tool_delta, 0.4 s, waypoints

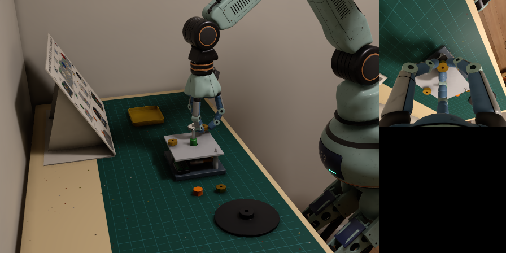R 21 539 1256, 1 100 1, 59 0 -81, 19, tips 0 -17 146, 16 8 146, -15 8 145. Base. Camera 621, -1 40 92, 100 3 0

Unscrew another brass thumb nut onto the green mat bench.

R513476487500500512486t500512495i485492492m513491492
